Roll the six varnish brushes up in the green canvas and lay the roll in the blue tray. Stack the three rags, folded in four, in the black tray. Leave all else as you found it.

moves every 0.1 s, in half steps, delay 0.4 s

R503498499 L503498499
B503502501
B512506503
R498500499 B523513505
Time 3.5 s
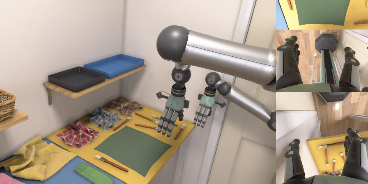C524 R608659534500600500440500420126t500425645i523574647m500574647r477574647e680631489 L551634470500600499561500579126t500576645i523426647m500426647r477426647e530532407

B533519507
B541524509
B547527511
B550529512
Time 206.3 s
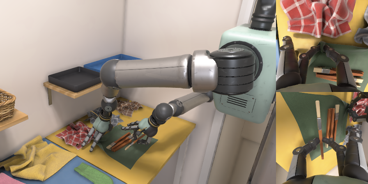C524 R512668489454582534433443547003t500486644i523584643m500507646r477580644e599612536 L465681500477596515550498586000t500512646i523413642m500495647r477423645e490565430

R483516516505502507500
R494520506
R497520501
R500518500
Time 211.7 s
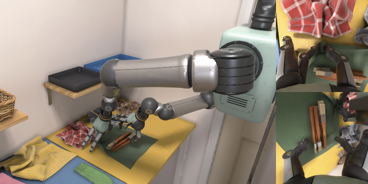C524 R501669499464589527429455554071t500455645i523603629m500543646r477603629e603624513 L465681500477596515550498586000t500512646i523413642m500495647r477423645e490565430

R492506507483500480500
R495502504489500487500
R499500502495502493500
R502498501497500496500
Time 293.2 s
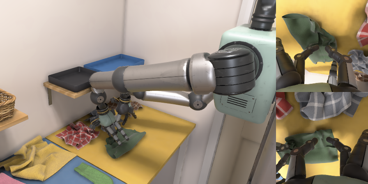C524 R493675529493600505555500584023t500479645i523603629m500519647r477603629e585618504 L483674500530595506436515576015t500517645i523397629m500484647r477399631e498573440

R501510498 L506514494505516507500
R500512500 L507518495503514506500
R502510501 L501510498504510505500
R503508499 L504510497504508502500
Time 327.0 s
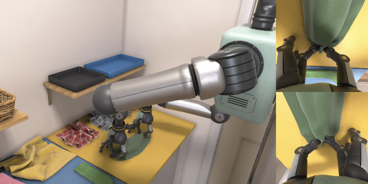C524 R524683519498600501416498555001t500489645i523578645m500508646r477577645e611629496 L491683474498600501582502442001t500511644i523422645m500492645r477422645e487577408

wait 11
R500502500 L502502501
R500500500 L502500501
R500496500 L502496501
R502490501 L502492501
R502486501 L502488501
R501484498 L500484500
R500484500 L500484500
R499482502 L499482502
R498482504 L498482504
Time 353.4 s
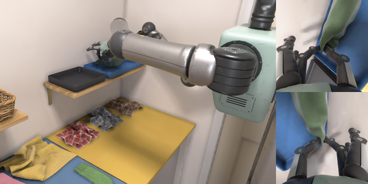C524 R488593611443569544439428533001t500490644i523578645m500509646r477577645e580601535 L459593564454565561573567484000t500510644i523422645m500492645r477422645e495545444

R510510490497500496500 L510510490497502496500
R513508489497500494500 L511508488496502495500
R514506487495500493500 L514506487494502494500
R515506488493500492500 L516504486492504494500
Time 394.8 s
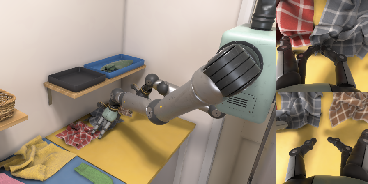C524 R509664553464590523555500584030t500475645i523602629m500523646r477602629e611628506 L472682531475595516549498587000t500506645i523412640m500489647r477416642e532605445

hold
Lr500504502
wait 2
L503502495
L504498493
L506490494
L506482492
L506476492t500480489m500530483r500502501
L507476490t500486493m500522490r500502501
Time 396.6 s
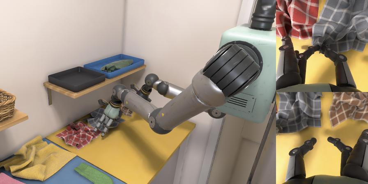C524 R509664553464591523555500584030t500475645i523602629m500523646r477602629e612628506 L476675524477596515547498588000t500506645i523412641m500488647r477423645e536614436

L516502449498492492500t500483491m500526486r500501500
L516502449497490494500t500489495m500518492
L514502453498490495500
L514504457498492495500
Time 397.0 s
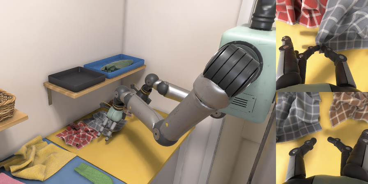C524 R509664553464590523555500584030t500475645i523602629m500523646r477602629e612628506 L482675514480597513542496591000t500506645i523412641m500488647r477422645e540620427

L511502467497496496500
L506500480499498497500
L503500490
Lr500499500
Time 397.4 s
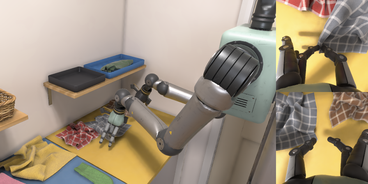C524 R509664553464590523555500584030t500475645i523602629m500523646r477602629e611628506 L485675503484598511535495594000t500506645i523412641m500488647r477423645e543624421

L501498498
hold
hold
hold
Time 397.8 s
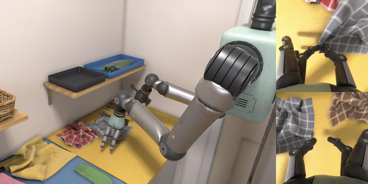C524 R509664553464590523555500584030t500475645i523602629m500523646r477602629e611628506 L486676500485598510533495594000t500506645i523412641m500488647r477422645e544624419

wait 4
R499500493499498497500t500498500m500502500
R498502487497498496500t500496500m500504500
R493504478497496494500
R492508468497494489500
R488510462495492488500
R488512462495492488500
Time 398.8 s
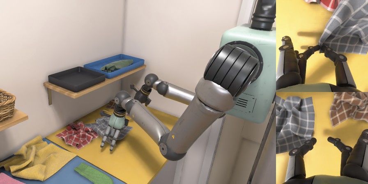C524 R509664552466591522554500584033t500474645i523602629m500524646r477602629e611628506 L486676500485598510533496594000t500506645i523412641m500488647r477422645e544624419

R487512461496492486500
R488512462494492486500
R490514468495492488500
R492518473496494491500
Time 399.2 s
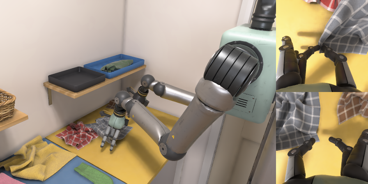C524 R507667546471594518550499586038t500472645i523602629m500527646r477602629e608627507 L486676500485598510533496594000t500506645i523412641m500488647r477422645e544624419

R494522481495496493500
R498524487497496494500
R498524490496498495500
R498524490497498496500
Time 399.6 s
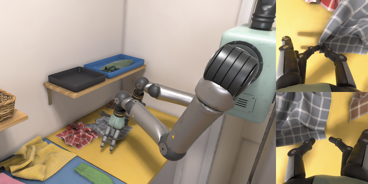C524 R504671538480597513545497589038t500472645i523602629m500527646r477602629e602625506 L486676500485598510533496594000t500506645i523412641m500488647r477422645e544624419

R498522492499498497500
R500518496
R501516498498500499500
R503516499
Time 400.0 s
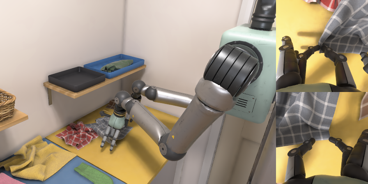C524 R503677535484598510542498590038t500472645i523602629m500527646r477602629e599624505 L486676500485598510533496594000t500506645i523412641m500488647r477422645e544624419

R501514498
R501512498
R501508498
R503506499
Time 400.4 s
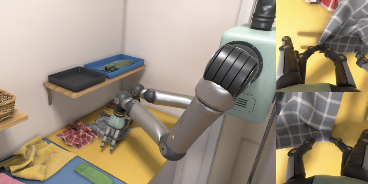C524 R503681535486599509542498591038t500472645i523602629m500527646r477602629e598624504 L486676500485598510533496594000t500506645i523412641m500488647r477422645e544624419

hold
R503504499
hold
hold
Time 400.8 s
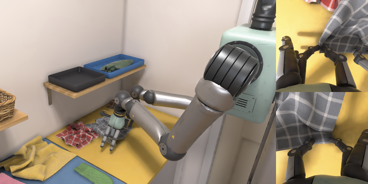C524 R503683535485598509542498591037t500472645i523602629m500527646r477602629e598624504 L486676500485598510533496594000t500506645i523412641m500488647r477422645e544624419

hold
Rt500499501
hold
Rt500498501
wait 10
Rt500497500
hold
hold
hold
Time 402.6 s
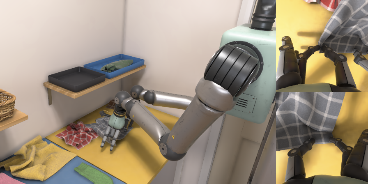C524 R503683535485598509542498591037t500472645i523602629m500527646r477602629e598624504 L486676500485598510533496594000t500506645i523412641m500488647r477422645e544624419

Rt500498501
hold
hold
hold
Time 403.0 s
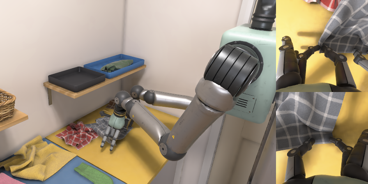C524 R503683535485598509542498591038t500471645i523602629m500527646r477602629e598624504 L486676500485598510533496594000t500506645i523412641m500488647r477422645e544624419

hold
Rt500498501
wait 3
Rt500498501
hold
Rt500500501m500499500
Rt500504500m500495500
Rt500505500 L502500501
Rt500505500m500495500
Rt500505500m500495500
Rt500505500m500495500
Rt500505500m500495500
Rt500505500m500495500
Rt500505500m500495500
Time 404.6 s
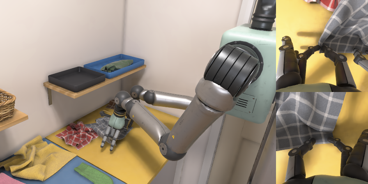C524 R503683535485598509542498591030t500475645i523602629m500522646r477602629e598624504 L486676500485598510533496594000t500506645i523412641m500488647r477422645e544624419

Rt500505500m500495500
Rt500505500m500495500
Rt500505500m500495500
Rt500505500m500495500
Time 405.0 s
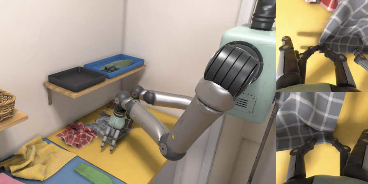C524 R503683535485598509542498591020t500478645i523602629m500516646r477602629e598624504 L486676500485598510533495594000t500506645i523412641m500488647r477422645e544624419

Rt500506500m500495500
Rt500506500m500495500
Rt500506500m500495500
Rt500506500m500495500
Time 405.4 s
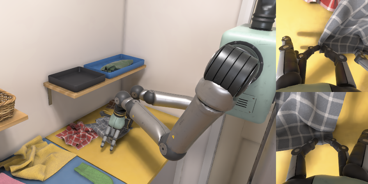C524 R503683535485598509542498591013t500481645i523602629m500512647r477602629e598624504 L486676500485598510533495594000t500506645i523412641m500488647r477422645e544624419

Rt500506500m500495500
Rt500507499m500495499
Rt500507499m500495499
Rt500508499
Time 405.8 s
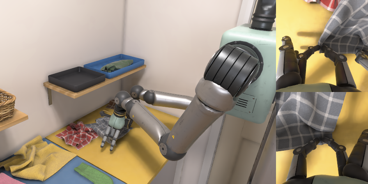C524 R503683535485598509542498591002t500486646i523602629m500506647r477602629e598624504 L486676500485598510533495594000t500506645i523412641m500488647r477422645e544624419

Rt500510496i500499501m500486494r500498502
Rt500517491i500496503m500474485r500496503
Rt500524487i500493506m500465477r500494505
Rt500523487i500493505m500466477r500494505
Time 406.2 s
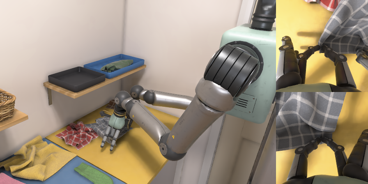C524 R503682535485598509542498591000t500489646i523602629m500505648r477602629e598624504 L486676500485598510533495594000t500506645i523412641m500488647r477422645e544624419

Ri500494505m500470479r500494505 L502498501
Ri500494505r500493505 L504498502
Ri500493504m500469479r500493504 L504500505
Ri500494504r500493504 L504500505
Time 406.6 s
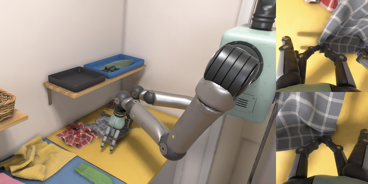C524 R503683535485598509542498591000t500492645i523597634m500501647r477597633e598624504 L486676500485598510533496594000t500506645i523412641m500488647r477422645e544624419

Rt500521489i500495503r500493504 L503500506
Ri500493504r500494504 L505500507
Ri500495503r500494503 L506502506
Ri500496502r500494503 L504502505
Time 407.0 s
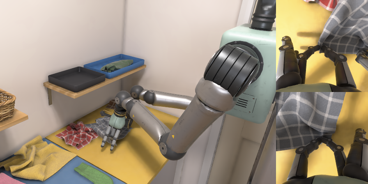C524 R503683535485598509542498591000t500492645i523589640m500502647r477589639e598624504 L486676501485598510533495594000t500506645i523412641m500488647r477422645e544624420

Ri500497501r500494503 L504500505
hold
Ri500497501 L504500502
Ri500496502
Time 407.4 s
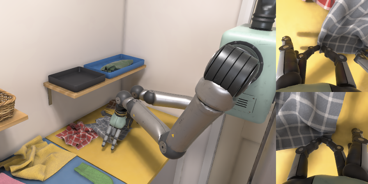C524 R503683535485598509542498591000t500492645i523583643m500502647r477582643e598624504 L487677502485598510533496594000t500506645i523412641m500488647r477422645e544624421

hold
hold
Ri500499500
hold
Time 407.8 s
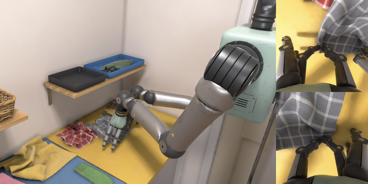C524 R503683535485598509542498591000t500492645i523580644m500502647r477578645e598624504 L487677503485598510533496594000t500506645i523412641m500488647r477422645e544624421

L502500501
hold
L500498500
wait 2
Rt500520489m500469479
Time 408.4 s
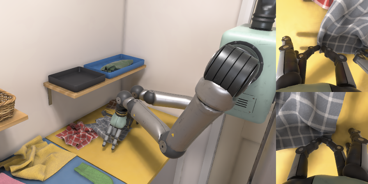C524 R503683535485598509542498591000t500492645i523577645m500502647r477578645e598624504 L488677503485598510533496594000t500506645i523412641m500488647r477422645e544624421

R503502499t500511493i500507497m500481487r500506497
R502498501498500499500t500493499i500517491m500506497r500516491 L502500501
R502494501496500498500t500481500i500519489m500523500r500518489
R500490500496500500500t500480501i500516489m500526501
R501488498496500500500i500511491m500521502r500511492 L503498499
R503488499i500507494r500508494 L503500499
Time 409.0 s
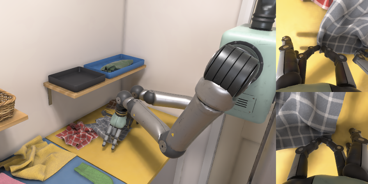C524 R503683535486599509542498591000t500490644i523584642m500503646r477583642e598624504 L487677503485598510533496594000t500506645i523412641m500488647r477422645e544624421

R502490501498500499500r500506495
R502492501 L502500501
R500494500498500499500i500501499 L504500502
L504500502
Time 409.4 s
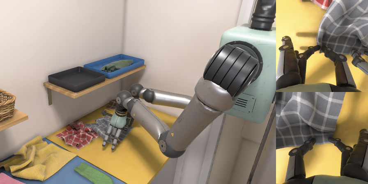C524 R503681535486599506542501591037t500472645i523600631m500527647r477600632e596624503 L487677504485598510533496594000t500506645i523412641m500488647r477422645e544623422

R500498500 L502500501
L502500501
hold
L502500501
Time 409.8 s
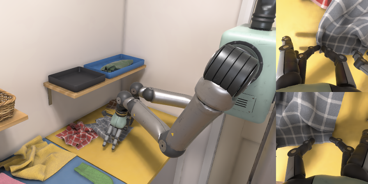C524 R503680536487599504542502591040t500471645i523602629m500528647r477602629e596623503 L488677504485598510533496594000t500506645i523412641m500488647r477422645e544623422

R500500500
R500502500
R501504498 L502500501
R501506498
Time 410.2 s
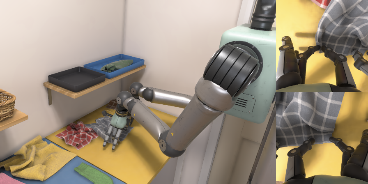C524 R502680536487599505542501591040t500470645i523602629m500528647r477602629e595623503 L488678505485598510533496594000t500506645i523412641m500488647r477422645e544623422

R501508498
R501508498 L503498499
R501508498 L503500499
R503508499
